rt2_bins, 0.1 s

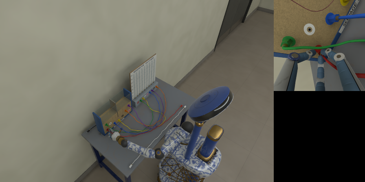R 670 407 68, 95 -8 -30, -29 11 -95, 13, tips 0 -19 146, 15 4 148, -4 7 147. Base. Camera -270 985 1768, 47 -50 -72, -75 -66 -3

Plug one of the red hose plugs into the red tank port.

0 124 128 129 128 128 128 255 128 128 128 136 131 130 115 132 132 128 128 128
